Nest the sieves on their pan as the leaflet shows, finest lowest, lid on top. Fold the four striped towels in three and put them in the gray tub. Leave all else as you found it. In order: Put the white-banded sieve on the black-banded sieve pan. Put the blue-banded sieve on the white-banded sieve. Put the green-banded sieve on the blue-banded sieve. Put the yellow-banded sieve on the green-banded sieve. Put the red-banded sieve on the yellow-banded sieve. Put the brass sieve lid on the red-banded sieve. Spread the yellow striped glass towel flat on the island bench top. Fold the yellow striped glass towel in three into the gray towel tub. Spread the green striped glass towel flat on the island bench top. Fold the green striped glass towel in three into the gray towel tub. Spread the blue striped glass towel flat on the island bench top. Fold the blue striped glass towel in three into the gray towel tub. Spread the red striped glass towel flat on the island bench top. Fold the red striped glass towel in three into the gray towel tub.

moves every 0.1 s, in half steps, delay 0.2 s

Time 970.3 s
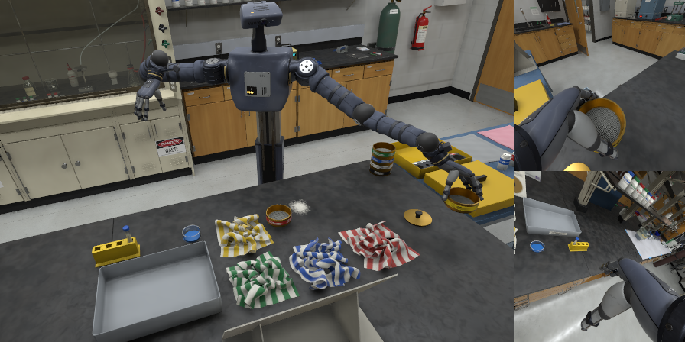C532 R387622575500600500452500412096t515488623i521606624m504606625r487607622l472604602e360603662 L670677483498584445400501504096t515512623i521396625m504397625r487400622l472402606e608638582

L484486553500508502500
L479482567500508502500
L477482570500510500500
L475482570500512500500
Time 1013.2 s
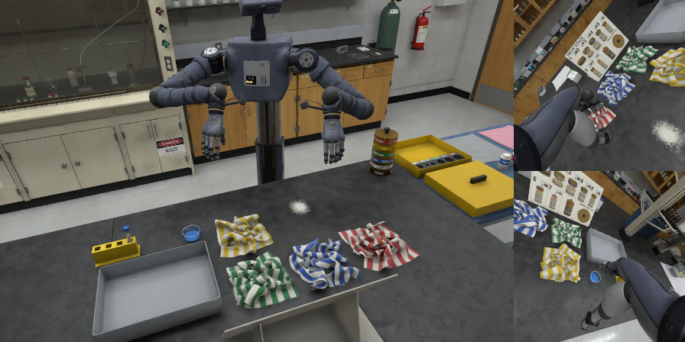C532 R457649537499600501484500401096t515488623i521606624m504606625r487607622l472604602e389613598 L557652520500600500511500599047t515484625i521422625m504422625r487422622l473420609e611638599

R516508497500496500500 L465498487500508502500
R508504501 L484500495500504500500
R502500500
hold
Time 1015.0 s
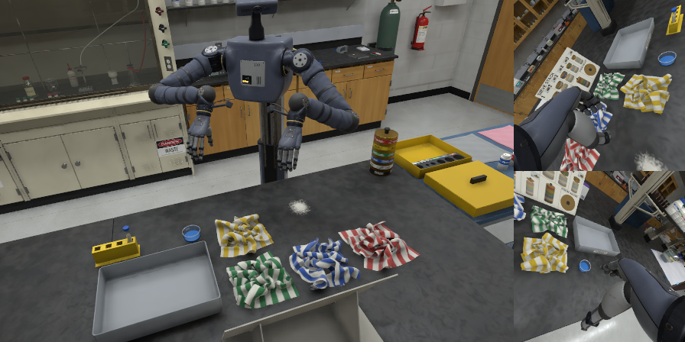C532 R438652545499600500469500405096t515488623i521606624m504606625r487607622l472604602e382615618 L516652511500600500540500592047t515484625i521422625m504422625r487422622l473420609e586640571

R498500502 B500500424
B500500422
B500500420
L500498502 B500500419
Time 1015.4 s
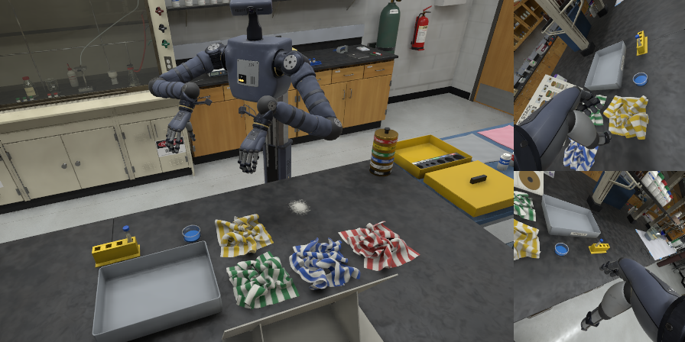C532 R414652562499600500449500414096t515488623i521606624m504606625r487607622l472604602e375615645 L482652511500600500559500581047t515484625i521422625m504422625r487422622l473420609e564640555

B500500420
B500500421
B500500423
B500500426
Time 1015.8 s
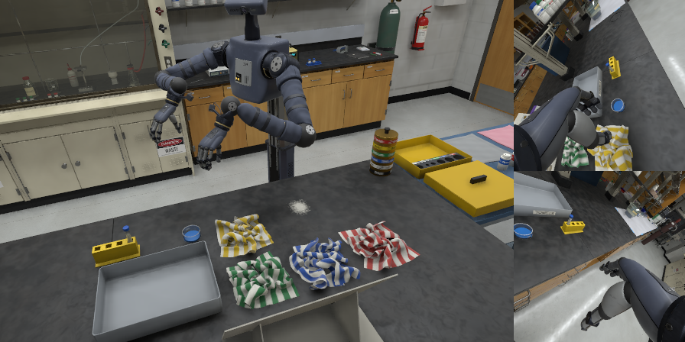C532 R394652583500600500431500427096t515488623i521606624m504606625r487607622l472604602e375615677 L450652519500600500575500566047t515484625i521422625m504422625r487422622l473420609e536640543

B500500431
B501500436
B501500442
B500500448
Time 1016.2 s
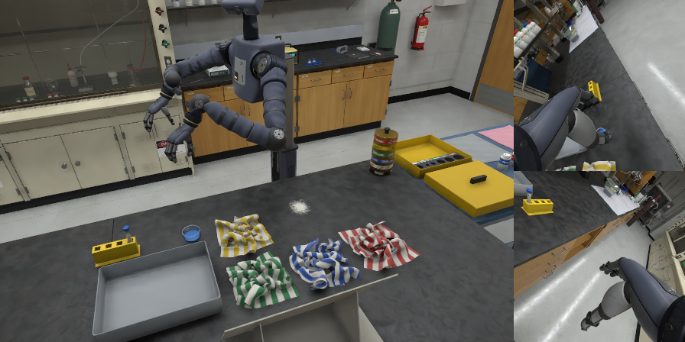C532 R378652614500600500415500447096t515488623i521606624m504606625r487607622l472604602e382615705 L415652537500600500590500544047t515484625i521422625m504422625r487422622l473420609e508640538

L502500498 B500500455
R502498498 B500500463
L502500498 B500500471
B500500480
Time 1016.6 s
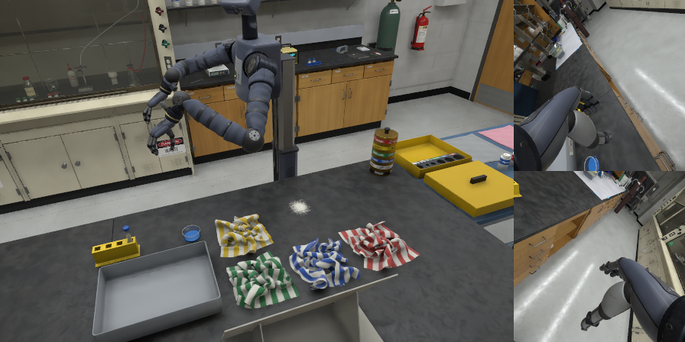C532 R371652634500600500408500462096t515488623i521606624m504606625r487607622l472604602e390615724 L396652553500600500596500529047t515484625i521422625m504422625r487422622l473420609e487640539

R500500496 L502500496 B500500489
L502500496 B501500497
B508500500
B518500500
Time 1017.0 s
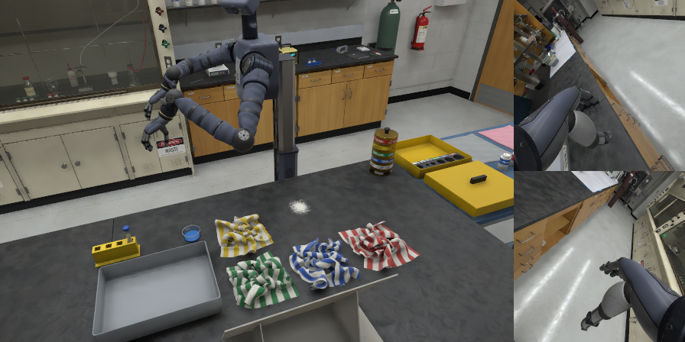C532 R370652643500600500405500468096t515488623i521606624m504606625r487607622l472604602e394615731 L389652560500600499597500523047t515484625i521422625m504422625r487422622l473420609e479640540

B528500500
B537500500
B545500500
B552500499
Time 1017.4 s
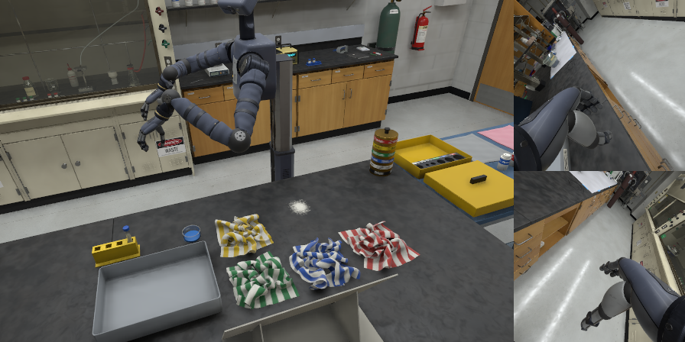C532 R364651641499600500405499468096t515488623i521606624m504606625r487607622l472604602e387615729 L383651558499600499597501523047t515484625i521422625m504422625r487422622l473420609e473640538

B557500499
B561500500
B564500500
R498502500 B565500500
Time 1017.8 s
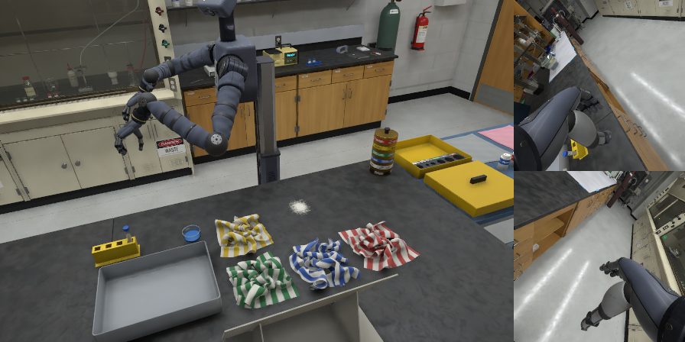C532 R341652636500600500405500468096t515488623i521606624m504606625r487607622l472604602e366615724 L360652553500600500597500523047t515484625i521422625m504422625r487422622l473420609e451640533

B564500500
B561500500
B556500500
B550500500
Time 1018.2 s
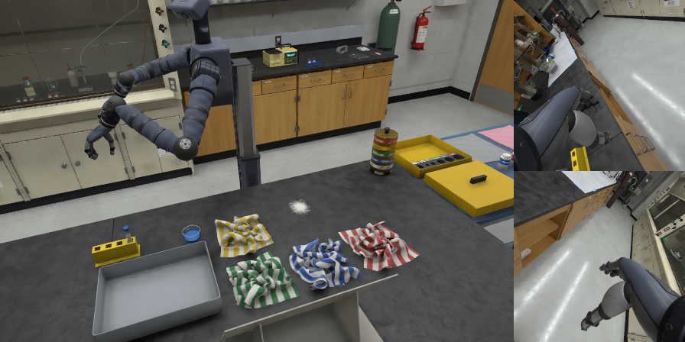C532 R316652630500600500405500468096t515488623i521606624m504606625r487607622l472604602e338615718 L336652547500600500597500523047t515484625i521422625m504422625r487422622l473420609e423640527

L506498502500500502500 B542500500
B534500500
L506496500 B525500500
B515500500
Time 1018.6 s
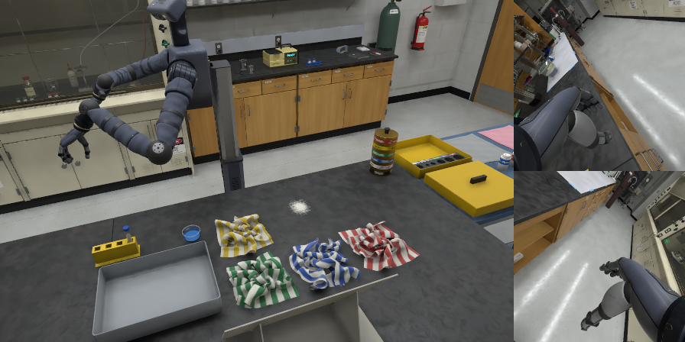C532 R291652624500600501405500468096t515488623i521606624m504606625r487607622l472604602e316615713 L310652541500600500597500523047t515484625i521422625m504422625r487422622l473420609e401640522

hold
hold
B500500500
B501500502
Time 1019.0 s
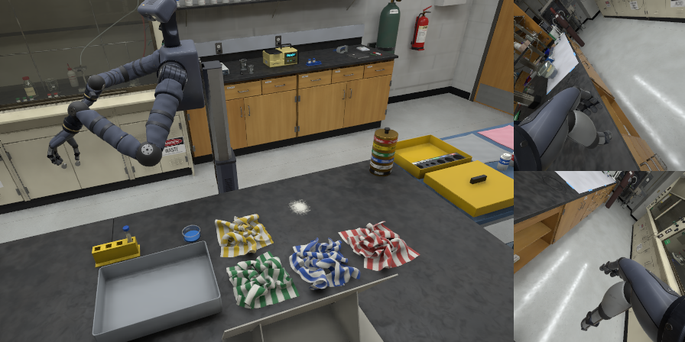C532 R283652623500600501405500468096t515488623i521606624m504606625r487607622l472604602e309615711 L302652540500600500597500523047t515484625i521422625m504422625r487422622l473420609e394640520

B501500507
B500500513
B501500520
B501500526
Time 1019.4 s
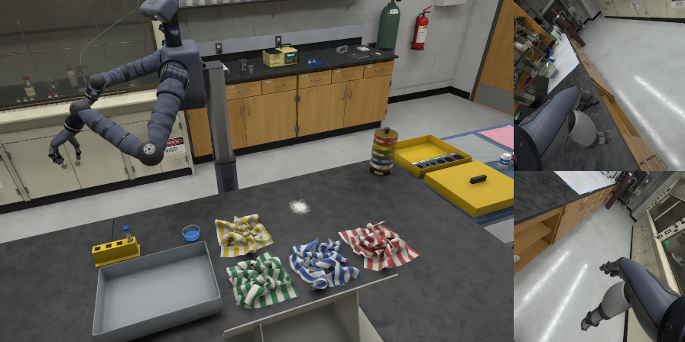C532 R284652622500600500405500467096t515488623i521606624m504606625r487607622l472604602e308615710 L304652539499600500597501523047t515484625i521422625m504422625r487422622l473420609e395640520

R504498498 L506498498 B501500532
B502500537
R500500498 B502500542
B502500547
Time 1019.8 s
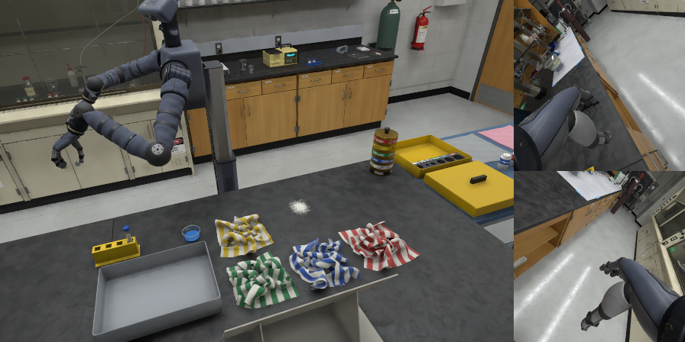C532 R286652612500600500408500460096t515488623i521606624m504606625r487607622l472604602e303615702 L312652531500600499595501531047t515484625i521422625m504422625r487422622l473420609e404640518

L500500498 B503500552
B503500557
B503500562
R502500498 L502500500 B503500566
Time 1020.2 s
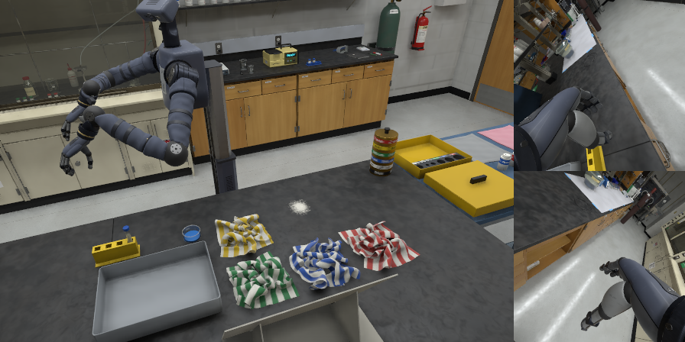C532 R290652593500600500415500448096t515488623i521606624m504606625r487607622l472604602e295615685 L328652516500600499590500544047t515484625i521422625m504422625r487422622l473420609e421640518

B504500569
B504500572
B504500575
L502500500 B504500578
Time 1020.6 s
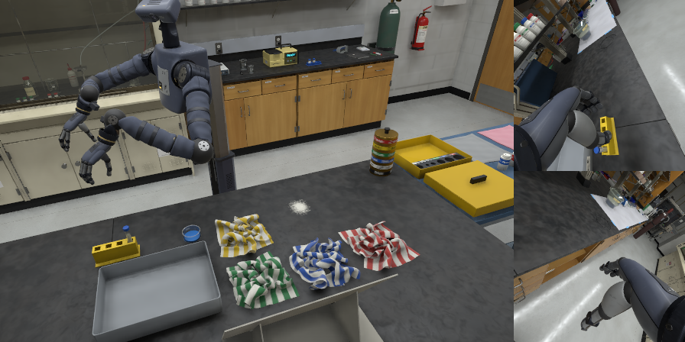C532 R302652568500600500427500432096t515488623i521606624m504606625r487607622l472604602e287615659 L354652501500600499579501561047t515484625i521422625m504422625r487422622l473420609e445640521

B504500580
R502498500 B504500582
B504500583
B504500584
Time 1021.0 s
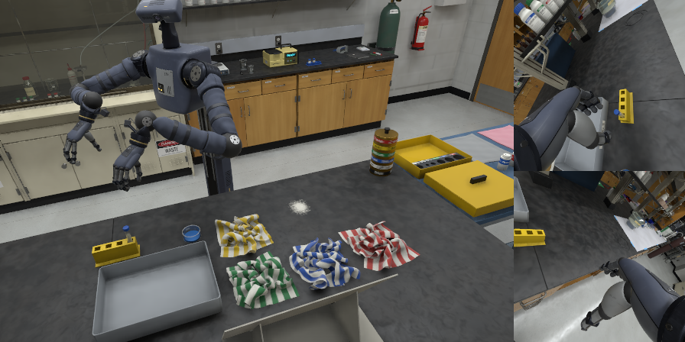C532 R321652543500600500445500416096t515488623i521606624m504606625r487607622l472604602e285615628 L387652489500600499563500578047t515484625i521422625m504422625r487422622l473420609e471640531

B504500584
B505500584
B505500584
B504500583
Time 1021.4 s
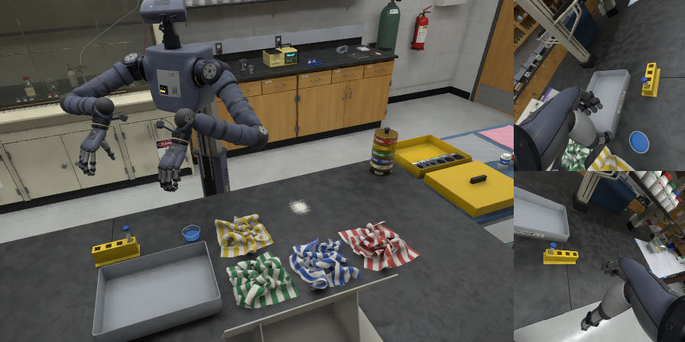C532 R344652524500600500465500406096t515488623i521606624m504606625r487607622l472604602e292615594 L421652487500600499543501590047t515484625i521422625m504422625r487422622l473420609e496640548

B504500581
B504500579
B504500577
B504500574
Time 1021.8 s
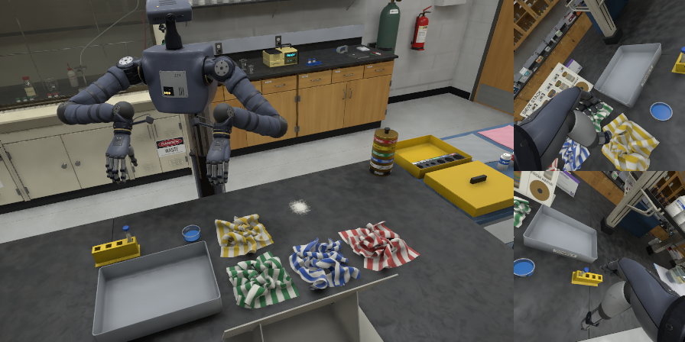C532 R379652507499600500493500400096t515488623i521606624m504606625r487607622l472604602e306615564 L463652494500600499516500599047t515484625i521422625m504422625r487422622l473420609e516640571

B504500570
B504500567
B503500563
B503500558
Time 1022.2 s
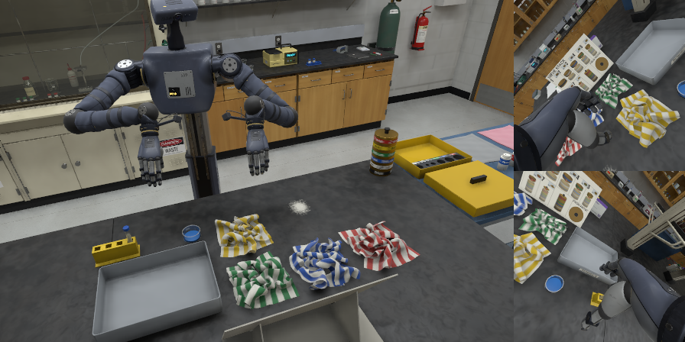C532 R405652502499600500514500401096t515488623i521606624m504606625r487607622l472604602e325615541 L491652506500600499496501600047t515484625i521422625m504422625r487422622l473420609e528640595

R498500502 L498498502 B503500553
B503500549
B502500544
L498500498 B502500538
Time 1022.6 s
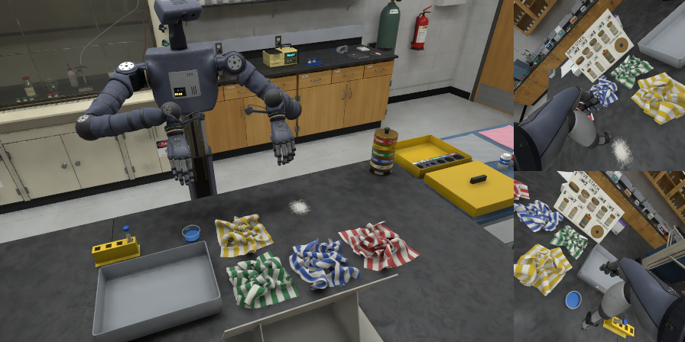C532 R433652503499600500534500406096t515488623i521606624m504606625r487607622l472604602e344615525 L516652524500600499475501597047t515484625i521422625m504422625r487422622l473420609e533640615

B502500532
B502500526
R496500500 B501500520
B501500515
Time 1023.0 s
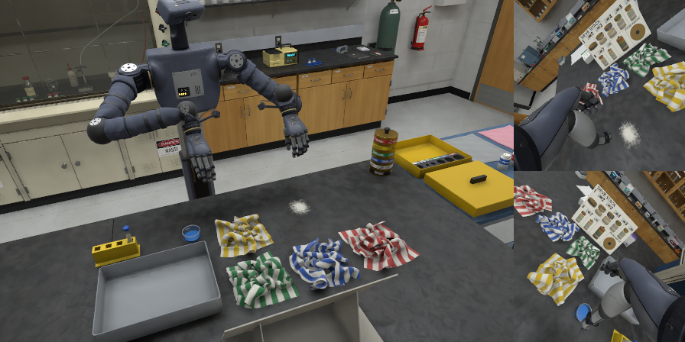C532 R449652506499600500545500411096t515488623i521606624m504606625r487607622l472604602e358615517 L528652536500600499464501593047t515484625i521422625m504422625r487422622l473420609e535640629

L496498498 B500500509
R498498500
L498500500
hold
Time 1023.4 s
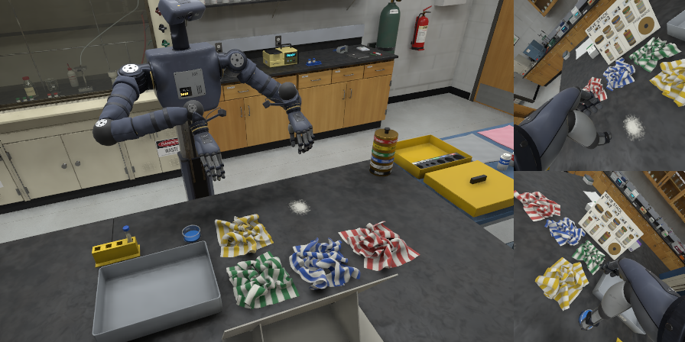C532 R455652507499600500549500413096t515488623i521606624m504606625r487607622l472604602e364615515 L533652542500600499459501591047t515484625i521422625m504422625r487422622l473420609e535640635

hold
hold
hold
R500502500 L500502500
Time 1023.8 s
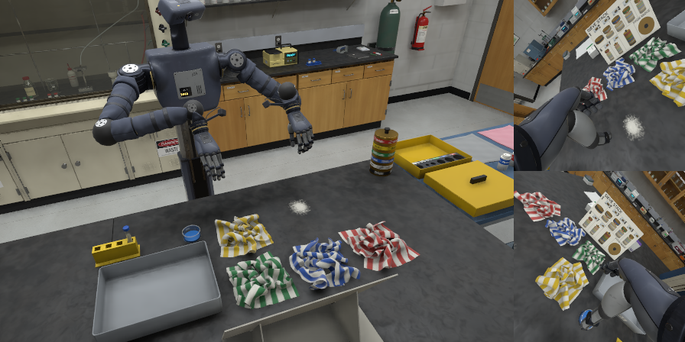C532 R455652507500600500549500413096t515488623i521606624m504606625r487607622l472604602e363615515 L533652542500600500459501591047t515484625i521422625m504422625r487422622l473420609e535640635

R500510500e500510500 L500508500e500510500
R500522500e500524500 L498522500e500524500
R500536500e500536500 L500536500e500536500
R500546500e498542500 L500546500e500542502
R500552500e498546502 L500552500e498546504
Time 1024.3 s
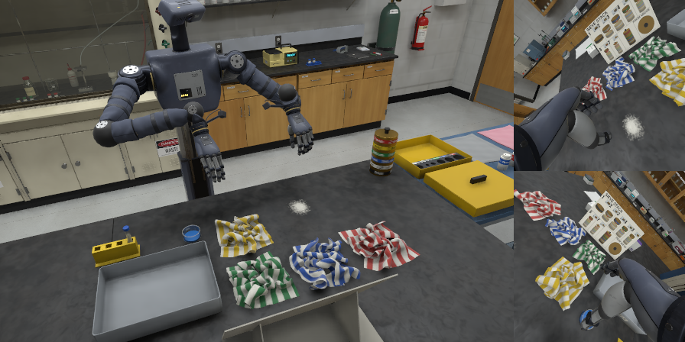C532 R455655507500600500549500413096t515488623i521606624m504606625r487607622l472604602e363617515 L533654542501600500459501591047t515484625i521422625m504422625r487422622l473420609e535643635

R500546500e500544502 L500546500e498544502
R498540500e500540500 L500540500e500540500
R498538500e500540500 L500538500e502538500
R500542500e500540500 L500540500e500540500
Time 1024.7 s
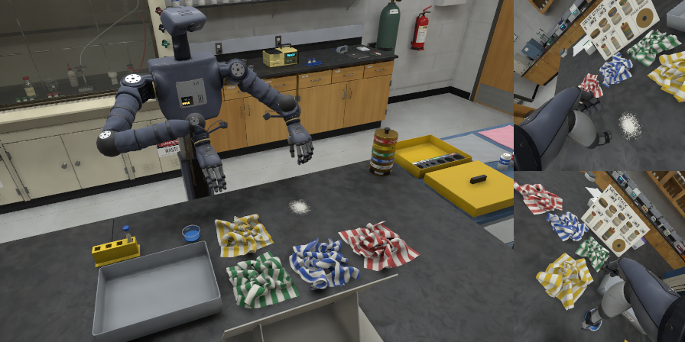C532 R455665507500600500549500413096t515488623i521606624m504606625r487607622l472604602e363627515 L533665542500600500459500591047t515484625i521422625m504422625r487422622l473420609e534653635

R500540500e500540500 L500540500e500540500
R500538500e500540500 L500540500e500540500
R500538502e500540500 L500538500e500540500
R500538502e500538500 L498538500e500540500
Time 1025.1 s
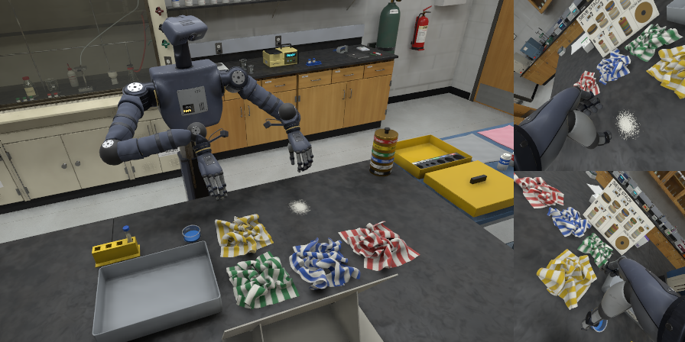C532 R455673507500600500549500413096t515488623i521606624m504606625r487607622l472604602e363636515 L533673542500600500459501591047t515484625i521422625m504422625r487422622l473420609e535661636

R500536500e500538500 L498536500e500538498
R500526500e500534498 L500526500e502534496
R500514500e502520498 L500512500e502522496
hold
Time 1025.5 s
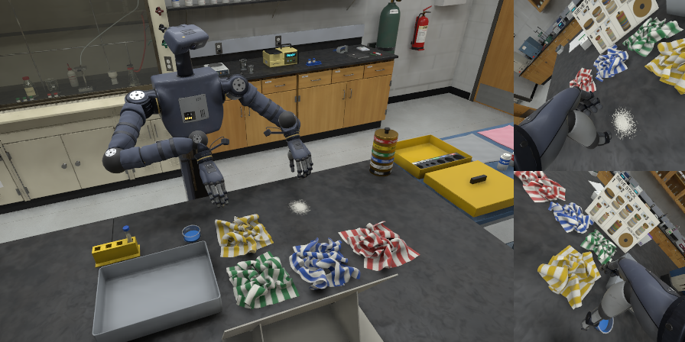C532 R455683507500600500549500413096t515488623i521606624m504606625r487607622l472604602e363645515 L533683542500600500459501591047t515484625i521422625m504422625r487422622l473420609e535670635

hold
hold
hold
R500504494t500501501i500499501m500498500r500498500l500499501 L495506490500502500500t500498500i500502500m500502500r500502500l500501500
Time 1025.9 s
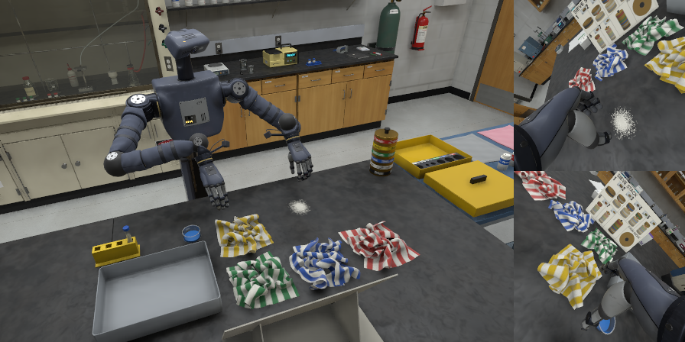C532 R455684507500600500549500413096t515488623i521606624m504606625r487607622l472604602e363647515 L533684542500600499459501591047t515484625i521422625m504422625r487422622l473420609e535673635

R501508486500498500500t500510501i500490501m500490500r500490500l500493504 L488510475498504500500t500490500i500510500m500510500r500510500l500509500
R502516474500496500500t500511501i500487501m500488500r500488500l500492504 L479516456494508500500t500488500i500512500m500512500r500512500l500511500
R505522464500496500500t500515501i500487500m500488500r500488500l501492504 L468522440492512497500t500498500i500502500m500501500r500506500l500507500
R505526458500496500500t500513500i500488500m500488500r500488500l501491504 L465524429492514497500t500492498i500504499m500502499r500505500l500505500
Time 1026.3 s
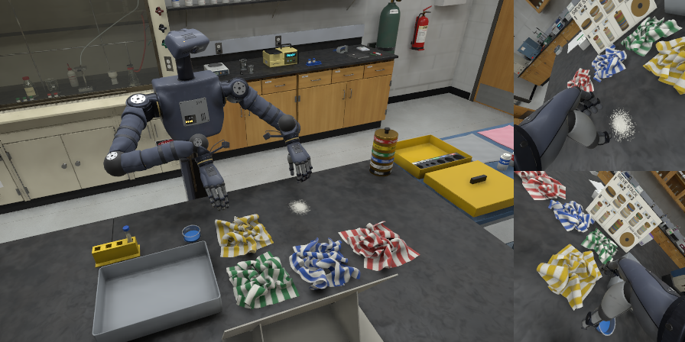C532 R455685506499600500550500413096t515491624i521602625m504603625r488603622l472602603e363647515 L532685539500600499461501592041t515482625i521425625m504425626r487425622l472422609e534674633

R505526458500494500500t500513500i500488500m500488500r500488500l500492503 L463526425492514497500t500498500i500503500m500503500
R507526458500494500500t500512500i500487500m500488500r500488500l500490502 L463526427490512499500t500494498i500504499m500504499
R507524458500496498500t500512500i500488500m500488500r500488500l500487501 L463526427490514499500t501486496i500508498m500505499
R507524458500496498500t500510500i500495500m500488500r500489500l500489500 L463528427490514497500t500499500i500501500m500502500
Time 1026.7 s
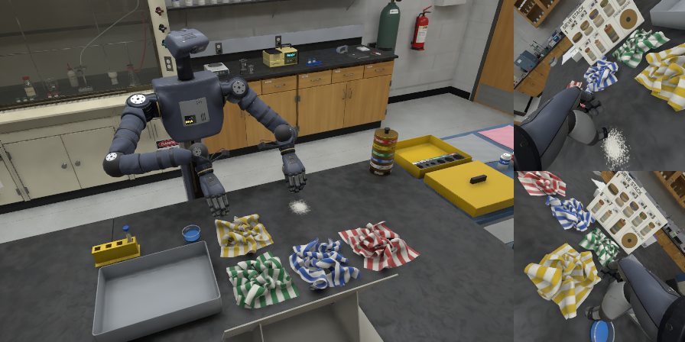C532 R456690499499600500552500415067t515506624i521587625m504589625r488589622l473592608e362648515 L525690526501600494469506595028t515474624i521432625m504430625r487433622l472431609e529677623

R507524458498494500500t500503500i500495500m500495500r500495500l500491499 L463526425490514497500t500497500i500502500m500501500
R507526458498494500500t500502500i500497500m500496500r500496500l500497500 L463528427490514497500t501490497i500506499m500504499
R505526458500496498500t500499500i500499500m500499500l500498500 L465526427490514499500t500500501i500500501m500501500
R505526458500496498500t500508498i500496499m500496499l500499500 L465526427490512499500t499507502i500497501m500499501
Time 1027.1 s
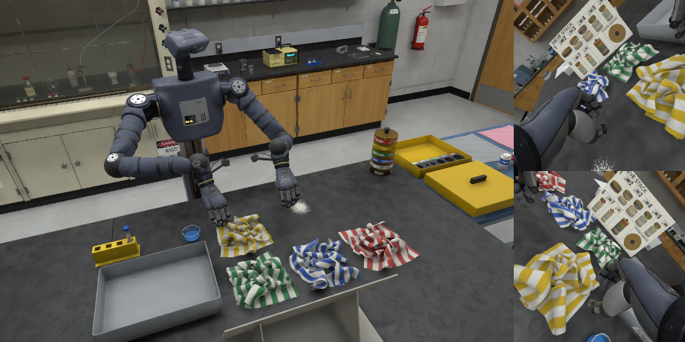C532 R458696488499600500556500417039t515520624i521574625m504573625r488574622l472576609e363649515 L516696507502599487480513597016t516467623i521437625m504435625r487435622l472432610e522680612

R505524458500494500500t500502500i500499500m500499500 L463526425490512497500
R507524460500494500500t500507499i500496500m500498500 L465526429490514497500
R507522462t500498501i500501501m500501501 L469524436492512499500
R504518472498498500500i500501500m500501500 L478518450494508500500
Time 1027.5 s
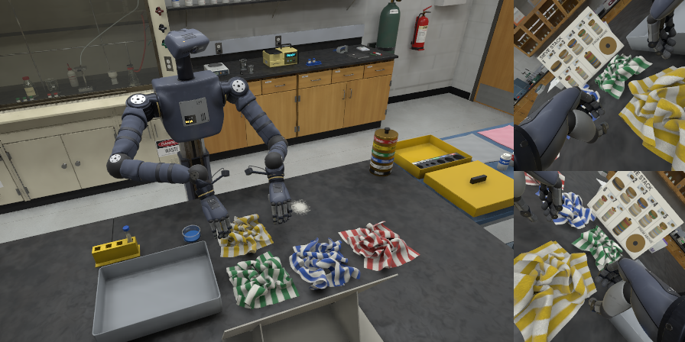C532 R459702479500600500560501420032t515524624i521570625m504571625r488572622l472574609e365650516 L508702491501598480491520598018t515469624i521436625m504436625r487435622l472432610e515680601

R503510484m500501500 L484512469494506500500
R500504494500498500500 L493504487
hold
hold
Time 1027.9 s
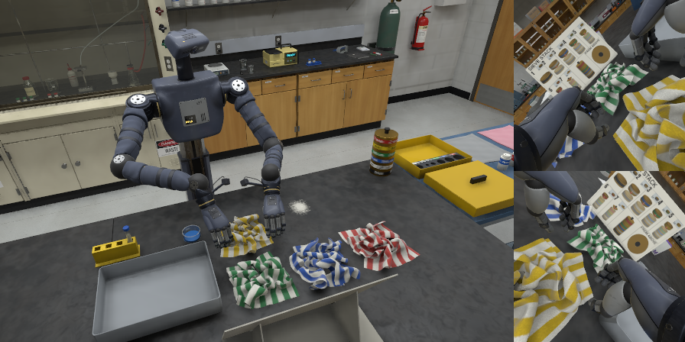C532 R460706472500600500561500421034t515522624i521571625m504572625r488572622l472574609e368651516 L502707479500597476498524597021t515471624i521436625m504435625r487435622l472432610e510678593

hold
hold
hold
R500504500t500503500i500499500m500499500r500498500l500498500 L500504500
R502510498t501510498i500496499m500497499 L500510500
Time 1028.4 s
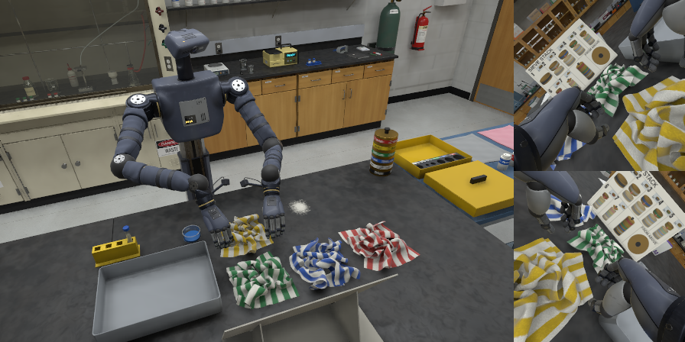C532 R460706472500600500562500421034t515522624i521571625m504572625r488572622l472574609e368651516 L502707479500597475498525597021t515471624i521436625m504435625r487435622l472432610e510678593

R502520498t500504500i500499500m500499500 L500518500
R502528496t500509498i500495499m500497499 L500526500
R504532494t499496501i500500501m500500501 L500530500
R504534494498500498500 L498530500
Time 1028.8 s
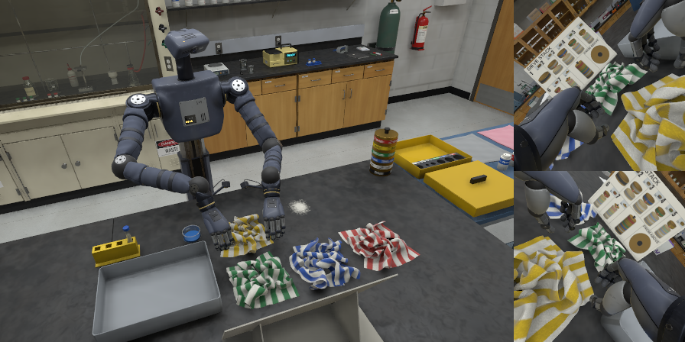C532 R460708472500600500562501421026t516529624i521569625m504570625r488570622l472572609e369652516 L502709479500597475498525597021t515471624i521436625m504435625r487435622l472432610e509679593

R502534496t500494501i500502501 L500528500
R502530496 L500526500
R502520496 L500520500
R502514498 L500512500
